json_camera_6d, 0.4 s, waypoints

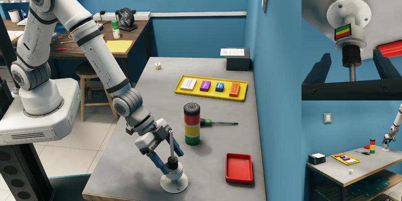R 65 182 878, 60 79 11, 56 -51 65, 72. Camera 748, -9 -82 -57
{"arm": {"position": [0.065, 0.182, 0.878], "rotation": [-0.569, 0.329, 0.754, 0.564, -0.511, 0.649], "gripper": 0.072}}

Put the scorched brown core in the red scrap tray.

{"arm": {"position": [0.067, 0.183, 0.878], "rotation": [-0.568, 0.331, 0.754, 0.564, -0.511, 0.649], "gripper": 0.032}}
